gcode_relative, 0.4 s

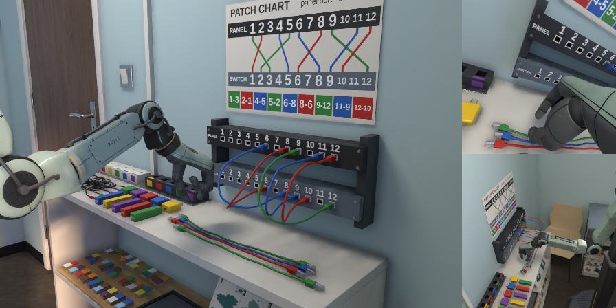R 148 602 89, -10 14 -98, 63 78 4, 9, tips 20 36 148, 21 76 150, 8 52 89, -14 48 79. Base. Camera 698 -254 411, -45 87 -20, 89 45 0

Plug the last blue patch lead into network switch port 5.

G91 G1 X-17.3 Y-2.3 Z-30.8 A-2.7 B0.3 C8.6 S8.8
